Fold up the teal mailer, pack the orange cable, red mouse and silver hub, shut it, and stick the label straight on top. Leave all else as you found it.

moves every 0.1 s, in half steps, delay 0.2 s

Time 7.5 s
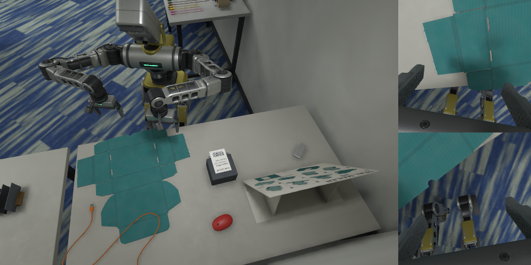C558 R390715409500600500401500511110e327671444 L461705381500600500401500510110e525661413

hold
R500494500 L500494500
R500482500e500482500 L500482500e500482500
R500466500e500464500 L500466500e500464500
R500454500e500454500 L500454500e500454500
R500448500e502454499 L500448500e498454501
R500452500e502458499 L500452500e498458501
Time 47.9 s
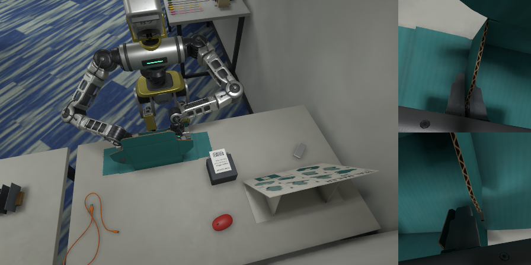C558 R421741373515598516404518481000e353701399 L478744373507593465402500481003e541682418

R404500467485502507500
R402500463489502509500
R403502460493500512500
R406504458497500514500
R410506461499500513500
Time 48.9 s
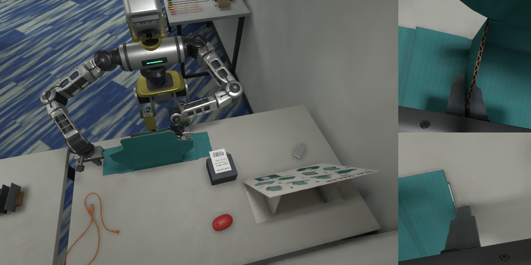C558 R377744355501600500402501480000e332687412 L478744373507593465402500481003e541682418

hold
R507504500500500500500 L502526503
R513504501 L500528504
R518502502 L499528503
R518500502501500497500
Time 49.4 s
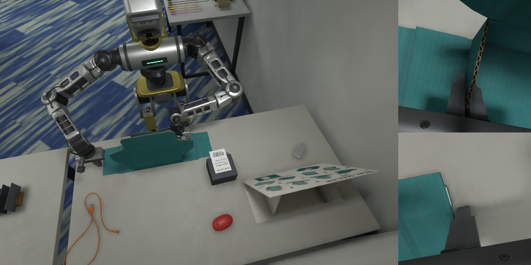C558 R377745355500600500402500480000e333688412 L478744373507593465402500481003e541682418

R513486501503502486500
R516472502506500472500
R519464504508498464500
R524464504508498461500
R532468505508500461500
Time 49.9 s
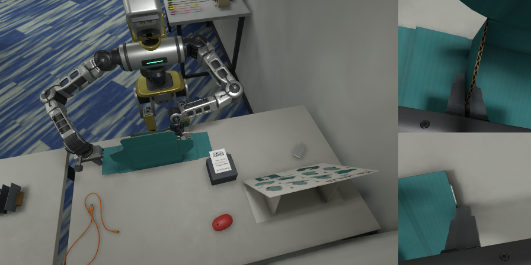C558 R379742356509600501402509481000e332687413 L478744373507593465402500481003e541682418

R538472507508500461500
R548480507508498461500e498498504
R553494508508498464500
R547514506505500475500
R537536505503500486500
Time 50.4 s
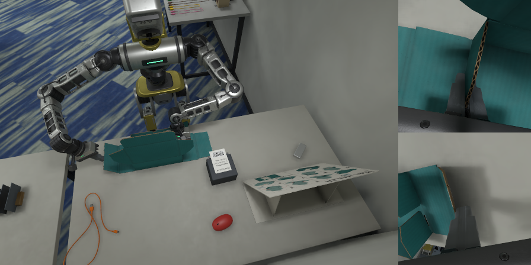C558 R387733358544589508412545482000e329684416 L478744373507593465402500481003e540682418

R528544503503500493500
R532546505
R538532507501500502500
R541510509502500506500 L497528502
R544494509503498508500
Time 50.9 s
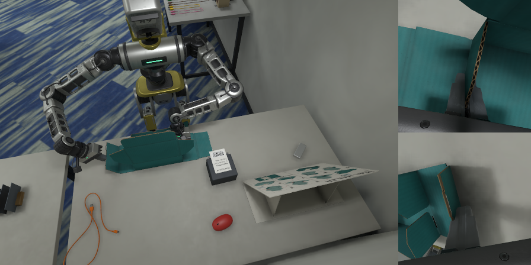C558 R392737358552585508417553483000e330687416 L478744374507593465402501481003e540682418

R545482511503498508500
R527486504
hold
R500500500 L497528502
hold
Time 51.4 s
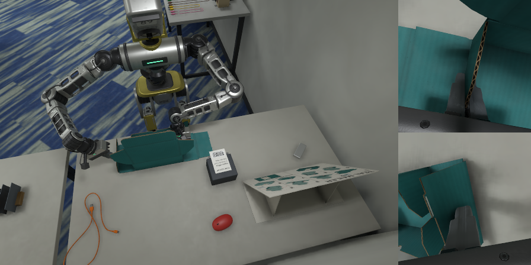C558 R399733360546588509413547483000e332688413 L478744374507593465402500481003e541682418

L497528502
R501502497
R509492499501500502500
R523468502500500504500
R537450505499500506527 L497528502
R547446506499500506500
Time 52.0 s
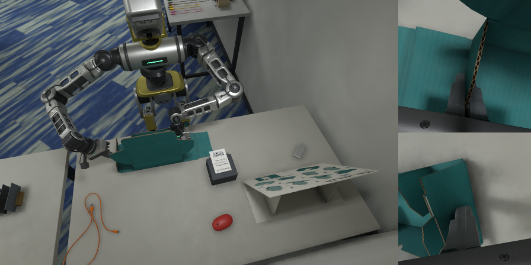C558 R399732360546588509413547483000e332688413 L478744374507593465402500481003e541682418

R555464507499500506540
R563492509499500503535
R563518509500500500530
R552538507
R539546506497500502492
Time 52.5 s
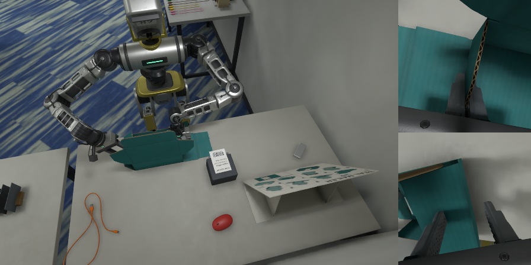C558 R412722363541591508411542482061e338689406 L478744374507593465402500481003e541682418

R534538504489504509500
R528530503482506516484
R512530500478506521500
R498532497475506524490
R490532495471506526500
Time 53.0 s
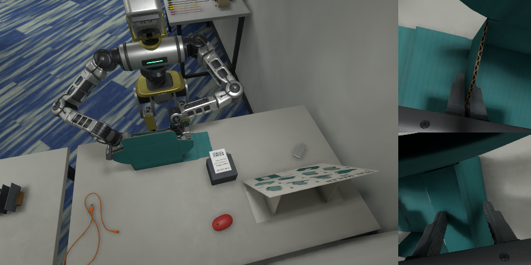C558 R424731365536593499408535481052e344695403 L478744374507593465402500481003e541682418

R491528497470504524490
R488520496471504521487
R488514496470502517485
R485512495473502513500
R490510495476500506490
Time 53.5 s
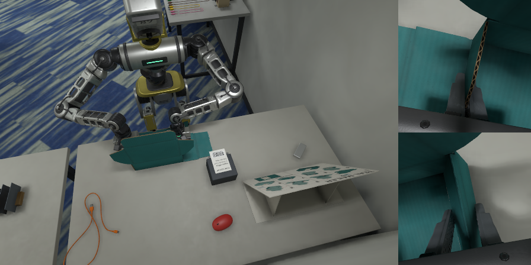C558 R422737365515595472402510480030e346697402 L478744374507593465402500481003e541682418

R488512496477500501500
R493510497482500498496e479496516
R493510497
R495510496500500500500
hold
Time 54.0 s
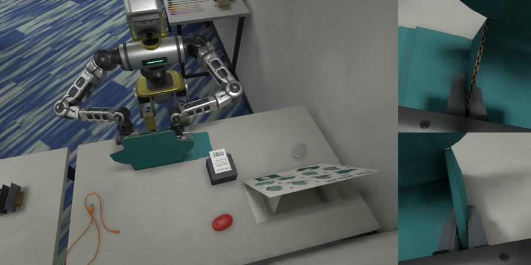C558 R420737364511586449402501480010e343698405 L478744374507593465402500481003e540682418

hold
R493508497502500503509
R488508496501500509500
R484506494499500517509
R481504493497502521500
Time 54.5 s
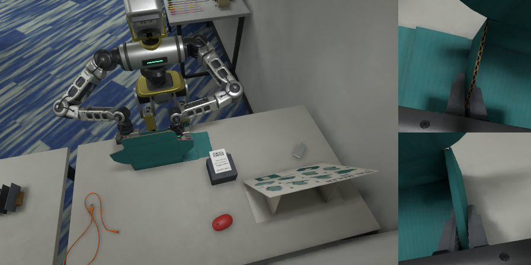C558 R420738365511585449402500480019e343697405 L478744374507593465402500481003e540682418

R483504492497502521500
R484510494
R487516494500500507500 L499528503
R487520494
R487520494
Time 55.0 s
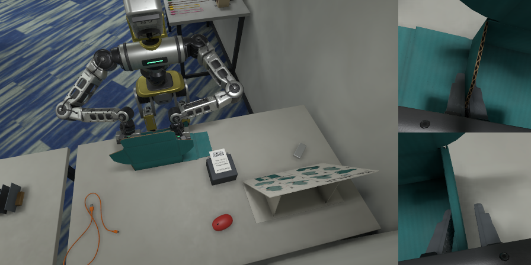C558 R417738364499584446403487480029e346698403 L478744373507593465402500481003e540682418

R487520494
R487522494
R487532494
R487544494
R487544494
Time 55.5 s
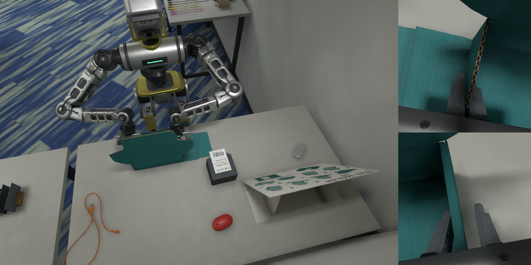C558 R417740364500584446403487479029e346699404 L478744373507593465402500481003e540682418

hold
hold
hold
hold
hold
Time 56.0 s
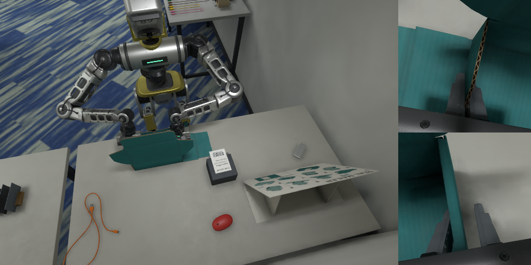C558 R417741364500585448403487479028e346699404 L478744373507593465402500481003e540682418

hold
hold
hold
hold
hold
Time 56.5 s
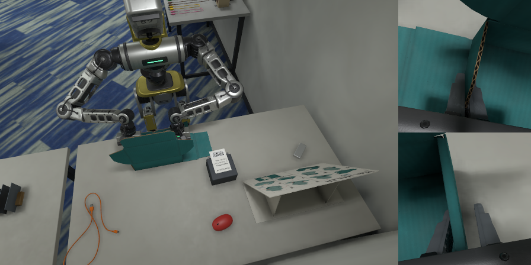C558 R417742364499586449403487479028e346699404 L478744373507593465402500481003e540682418

hold
hold
hold
R487526492
R487518492
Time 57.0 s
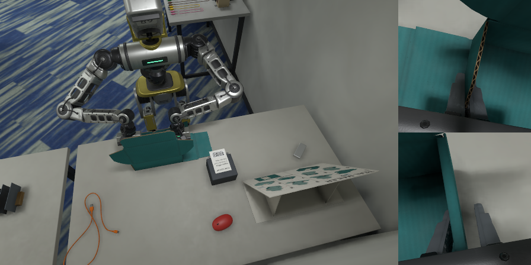C558 R417742364499586449403487479028e346699404 L478744373507593465402500481003e540682418

R486510490
R486506490
hold
R486510490
R487518492
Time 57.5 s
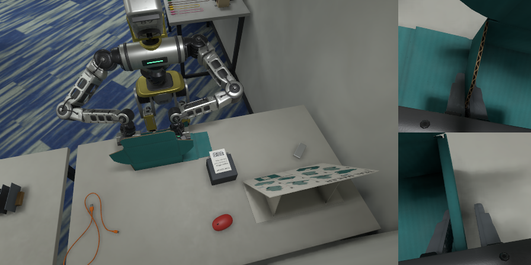C558 R417741365499586449403487479029e346699404 L478744373507593465402500481003e540682418

R487528492
R487536492
R487542492
R487542492
hold
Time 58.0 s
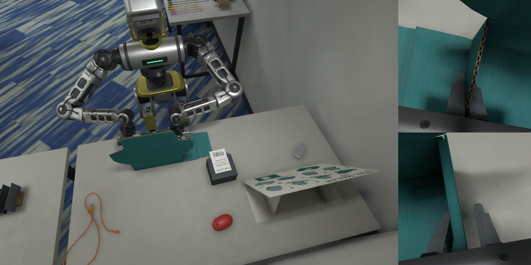C558 R417741364500585448403487479028e346700404 L478744373507593465402500481003e540682418

hold
hold
R493532493496502498490 L493518497494500499512
R501524494498502489481 L486506493483500496527
R503518493497504488500 L479496490478500495500
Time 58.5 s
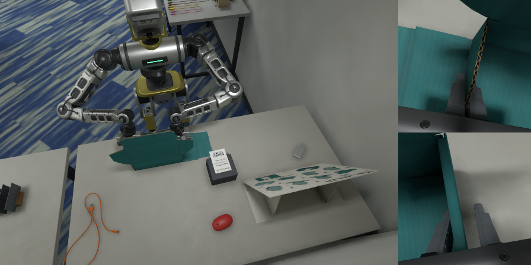C558 R417742364499586449403487479028e346700404 L478744373507593465402500481003e540682418

R506514494497504488500 L472486487479500497517
R504512495 L466486484491500504500
R501512494496500498497 L456492483504500509509e470498484
R501512494496498500500 L452498481509500511500e466496481
L454500477509502511500
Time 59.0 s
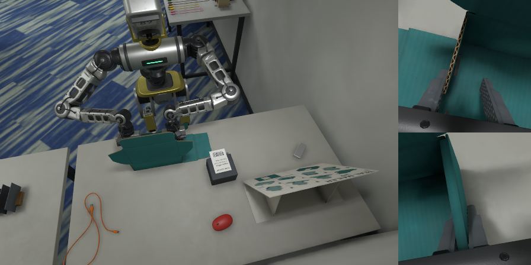C558 R419742365508587451402498481010e344699406 L472742371509587452402499481046e536684416

L462500470509502511500
L466500462508502509500
L474500457506502506500
L482502457504500502500
L490502470
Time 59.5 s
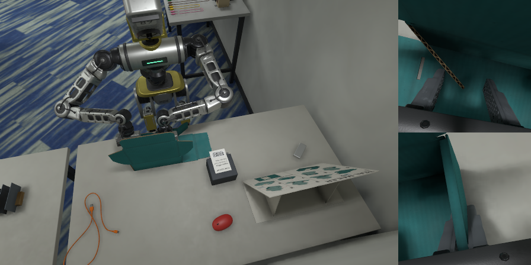C558 R419742365508586450402498480009e343699406 L461741364500591460402492481055e528683411

L497502488
hold
hold
L516502528502502503488
L531502559504502509472
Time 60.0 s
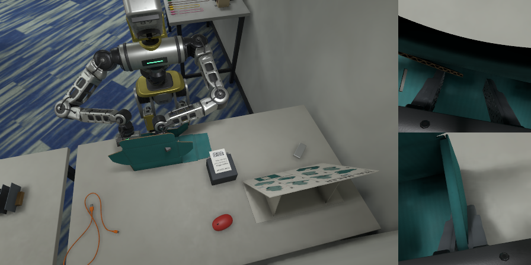C558 R419742364508586450402498481009e344699406 L458741358499592461402491481055e523683410

L539502568505500511500e568502532
L539502560505500508482
L539504556506502506500
L541504552508502505495
L552502543509502503492
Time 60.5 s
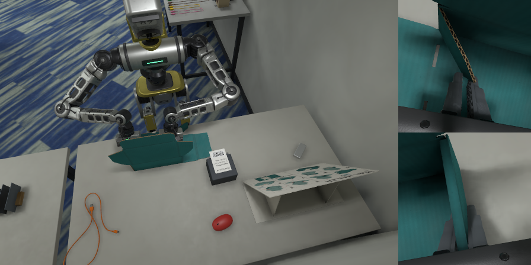C558 R419742364508586450402498480009e344699406 L466740373492593465403485481008e536684416

L564502537513502501500
L577504531519502500500
L584502531523502499500e556476550
L573500550524504501500
L558502575524504504500
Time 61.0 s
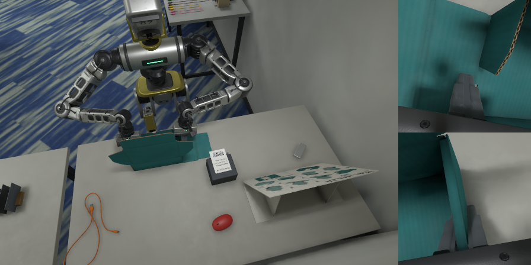C558 R419742364509586450402498480009e344699406 L483741384490597476403485481000e551683428

L549502587524504504500
L543502589524502504500
L521502591521502503500
L493502593516502502500
L468502583513502501500e500504504
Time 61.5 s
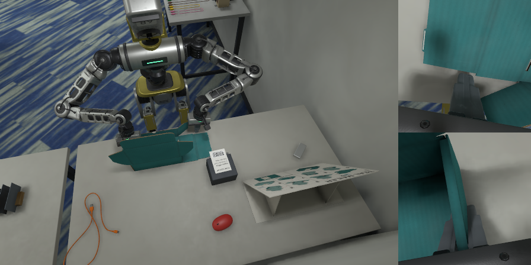C558 R419742364509586450402498480009e344699406 L497741405486599498403486481000e564679444

L453502566513502501500e490508480
L441500545511502502500e477516460
L433500529510502501500e463522443
L428500503506500501500e452522433
L435502480e450518437
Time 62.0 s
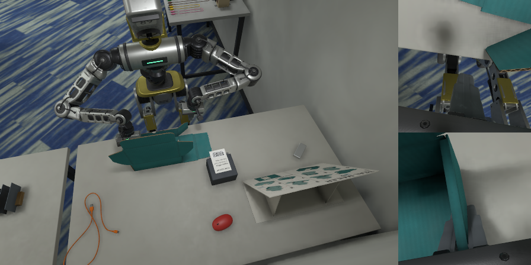C558 R419742364509586450402498480009e344699406 L486741423484598509403486481000e564681444

L455502460e458506451
L478500448498500501500e476498470
L512502449487498506500
L543506453475496509500
L559506448473496506500
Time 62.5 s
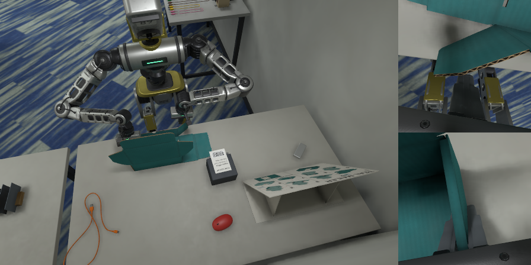C558 R419742364509586450402498480009e344699406 L474741415483598509403485481000e553684429

L554502436474496500500
L535500425482496498500
L513500420
L488500422503500501500
L467500431511502502500
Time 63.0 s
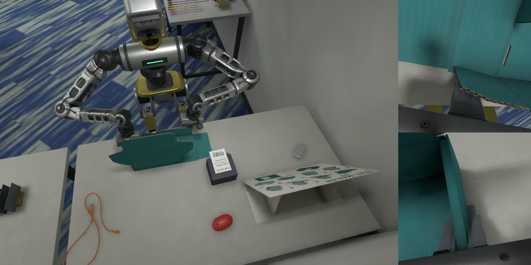C558 R419742364509586450402498480009e344699406 L486742399481597488404479481000e561682439

L450500444518504502500
L437502458524506504500e432502432
L426502481525506505500e430504440
L421500503524504504500e432508451
L426500529520504501500
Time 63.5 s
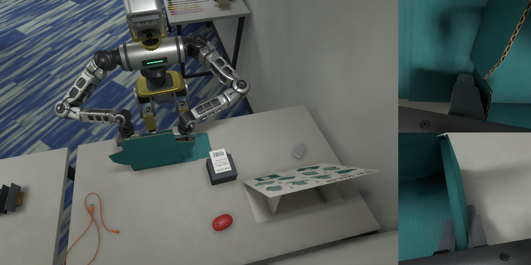C558 R419742364509586450402498480009e344699406 L475742384478598504404479481000e548683424

L440500544517502496500
L466502532509502496500
hold
L499502503
hold
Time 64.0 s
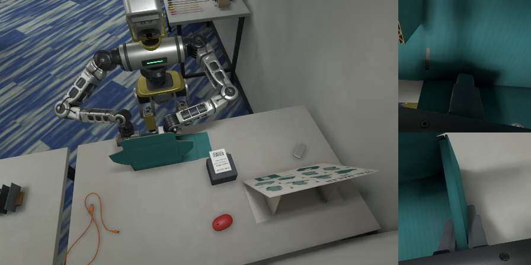C558 R419742364509586450402499479009e344699406 L460742390479596518403483481000e534685415

L505500497
L526500474494498499500
L551502450487496499500
L570502454483496496500
L581500474482498495500
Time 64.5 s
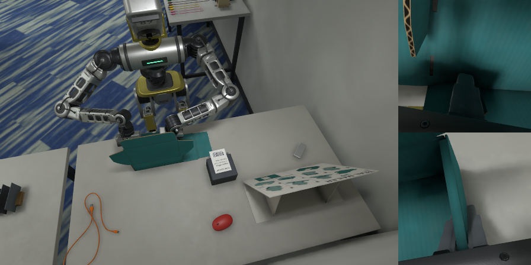C558 R419742364509586450402499479009e343699406 L463742387480597515403483481000e535685416

L589498495483498492500e563480542
L597498506483498489500e565476549
L603498507490498488500
L603500505494498487500
L604502499499498487500
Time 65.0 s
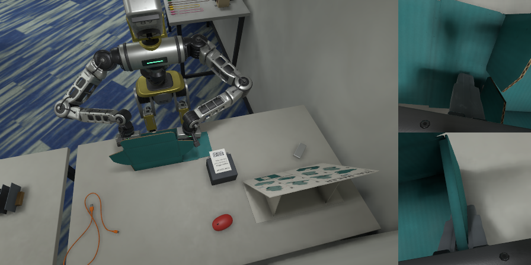C558 R419742364509586450402499479009e343699406 L487741384486599499403486481000e550680425

L603504497501500487500
L598506496504500488500
L587510498504500488500
L554520498
L521530499e502500503
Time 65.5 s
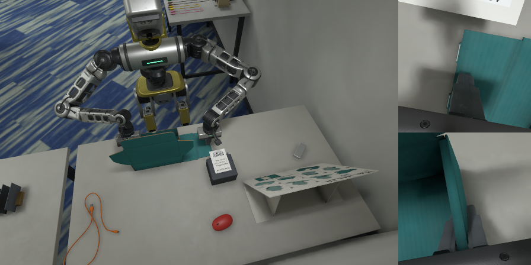C558 R419742364509586450402499479009e343699406 L512742384496600499402496481000e561677438

L503524498e498502497
hold
hold
hold
R498518497 L493508497
R501522497 L488506496
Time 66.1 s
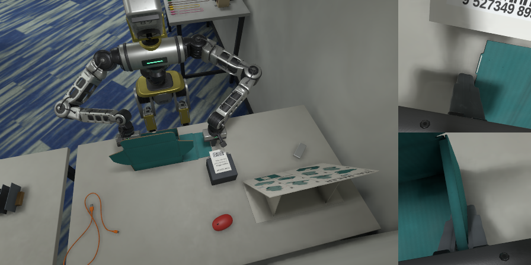C558 R419742364509586450402499479009e344699406 L519745384500600500402499481000e563677440

L483504496500498500500
L481502496499498503500
L483488496497500514500
L483474496494500528500
L478464495492500536500
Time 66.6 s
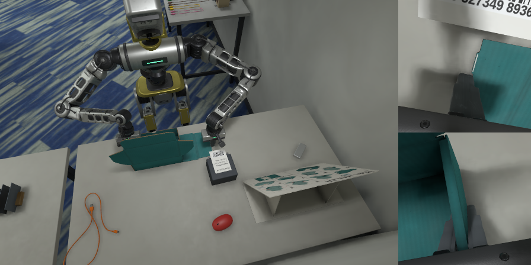C558 R419742364509586450402499479009e344699406 L518745384500600500402500480000e562677439

L472462494492502539500
L465464494492502539500
L459470491492502539500
L447480489492502539500
L442494488493500538500
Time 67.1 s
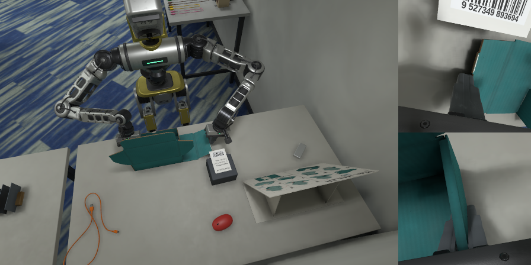C558 R419742364509586450402499479009e343699406 L515737383473596494406472480000e567676448

L453514490496500527500
L463534491498500516500
L470544493
L467546497
L462532496503502498500e488508477
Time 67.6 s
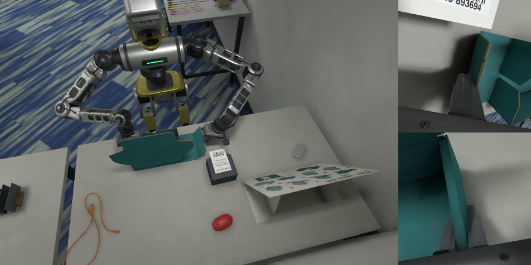C558 R419742364509586450402498480009e343699406 L505736381449585488416448483000e567681450

R503522498 L457514497506502494500
L453496497505502492500
L453484497506504494500
R505522497 L478484495502502496500
L494492499501500497500
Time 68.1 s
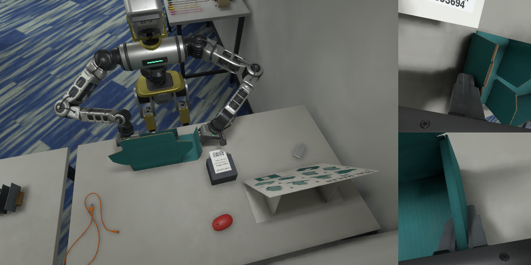C558 R418742364509586450402498480009e343699406 L500736380452587489415451483000e565680446

hold
hold
L481476493502500499500
L464454488502502496525
L452444486503502493500
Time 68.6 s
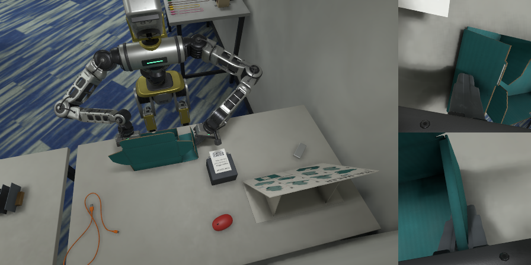C558 R419742364509586450402499480009e343699406 L497734379455589489413454483000e564679443

L448452486501500494540
L440476484500500496536
L435504485499500498521e466494455
L444530486e466508462
L455542489500500500492
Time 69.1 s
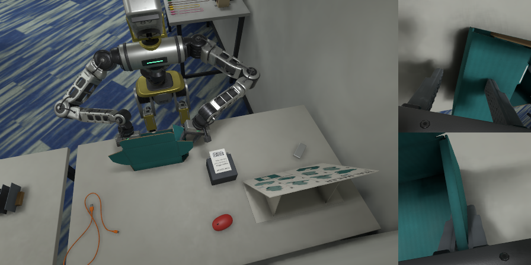C558 R419742364509586450402498480009e343699406 L487723377458590491411457483060e558675433

L462540489497498492500
L467532490491494482491
L482530495487494473500
L499534498487494468489
L506534498484494468500
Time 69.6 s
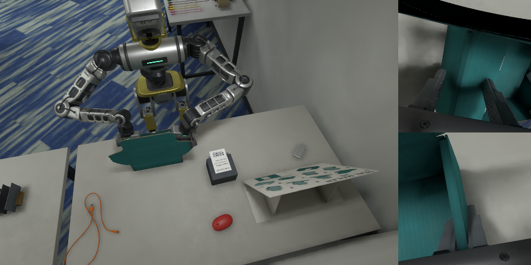C558 R419742364509586450402498480009e343699406 L472731374465593487409463482053e549677424

L503534498482496469490
L509526499480496470486
L507520500480498473490
L508514502478498476490
L508512502479498483490e487500492
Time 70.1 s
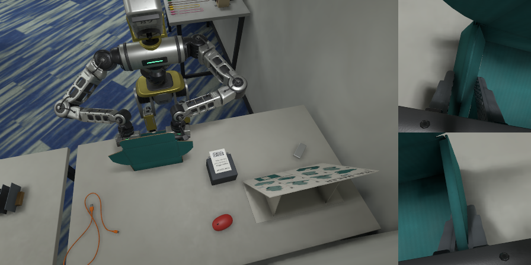C558 R419742364509586450402498480009e343699406 L474737374496595470402490481029e543675418

L507512503479500490490e495498496
L507510503480500494491e501506502
L504510502487500499500
hold
hold
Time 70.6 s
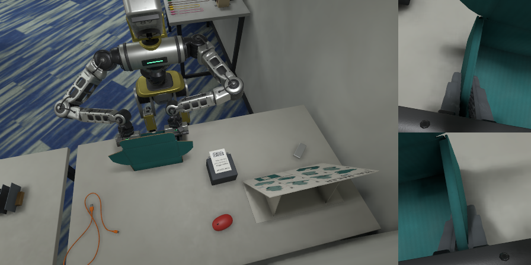C558 R419742364509586450402498480009e343699406 L476738375510586450402500480011e540675416

hold
L507508503505500490508
L514508503507500481518
L517506501506500480500
L519504500504500481500
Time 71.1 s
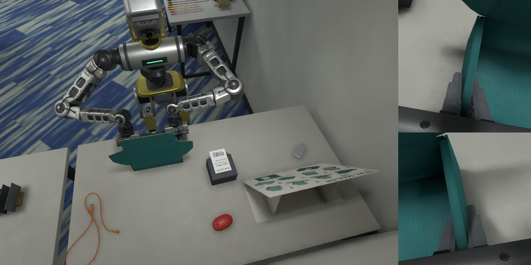C558 R419742364509586450402499480009e343699406 L477738375512585449402502481018e539675416

L516508499503498486500
L513514499503498493500
L512518500
L512520500
L512520500
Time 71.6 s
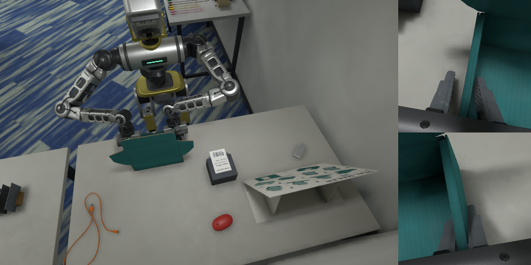C558 R419742364509586450402499480009e344699406 L479739376522584451403515481029e536675413

L512522500
L512528500
L512536500
L511542498501500497500e498514501
L511544498
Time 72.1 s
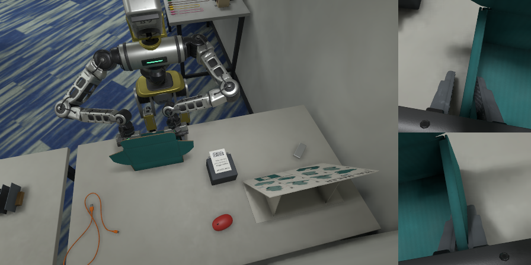C558 R419742364509586450402499480009e344699406 L479741376522585452403515481028e535676413

hold
hold
L511540495
hold
hold
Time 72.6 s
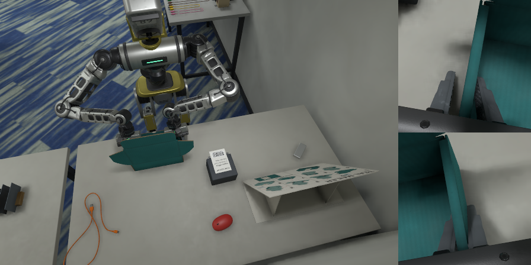C558 R419742364509586450402499480009e344699406 L479742376522586454403515481028e535676413

R498516497497502499500 L505528492491500504490
R498508497 L496516491489500512481
R495502496499500498500 L492504488489500517500
R495496492498500497500 L495496484487500513500
R498494471 L498494463490502507500
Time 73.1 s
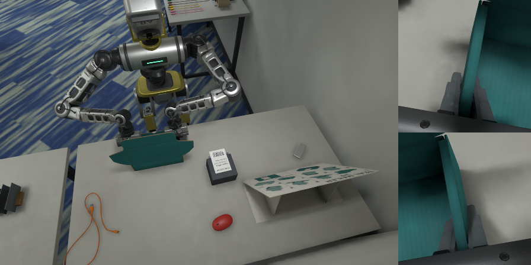C558 R419742364510586450402499480009e344699406 L477742376514587454402506481012e537676415

R503496453499502498500e509490485 L503496446
R505498445500502500500 L506498436494504499500
R505500445500502500500 L506498436e487492492
R505498445502502499500 L505498437496504498500e483492489
R504500443502502499500 L504500436e483494489
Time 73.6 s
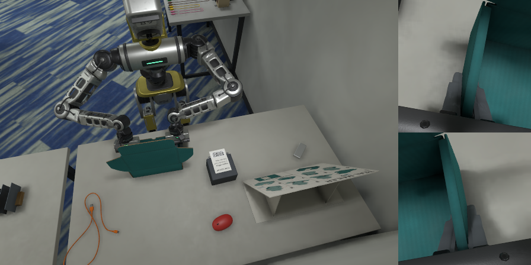C558 R419741354509585449402500482009e345698404 L477741364509586450402500482009e539676415

R504500443502502499500 L504502436497502499500e481498489
R505500445500502500500 L505500437497502499500e482500490
R506500446500502500500 L506500436497504499500e479502490
R504500447502502499500 L506502439e476504489
R504500455502502499500 L505500449e475500487
